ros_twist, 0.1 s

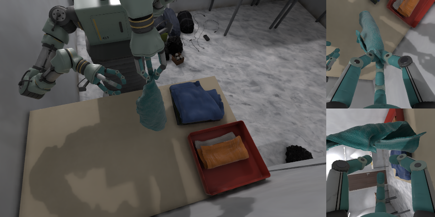R 474 -18 313, 60 75 -26, -50 11 -86, 40, tips 0 -28 147, 24 14 147, -24 14 147. L 577 106 481, 27 10 -96, 48 85 22, 1, tips 0 8 148, 3 -7 147, -7 -6 148. Base. Camera 890 29 897, -41 16 -90, 27 96 5

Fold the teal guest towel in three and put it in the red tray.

right_twist: {linear: {x: 0.002, y: -0.001, z: -0.010}, angular: {x: 0.57, y: 0.42, z: -0.12}}
right_gripper: {position: 0.040}
right_thumb: {thumb_x: 0.000, thumb_y: 0.000, thumb_z: 0.000}
right_index: {index_x: 0.000, index_y: 0.000, index_z: 0.000}
right_middle: {middle_x: 0.000, middle_y: 0.000, middle_z: 0.000}
left_twist: {linear: {x: -0.012, y: 0.004, z: -0.007}, angular: {x: -0.02, y: 0.04, z: 0.28}}
left_gripper: {position: 0.039}
left_thumb: {thumb_x: 0.000, thumb_y: 0.000, thumb_z: 0.000}
left_index: {index_x: 0.000, index_y: 0.000, index_z: 0.000}
left_middle: {middle_x: 0.000, middle_y: 0.000, middle_z: 0.000}
cmd_vel: {linear: {x: 0.000, y: 0.000}, angular: {z: 0.00}}
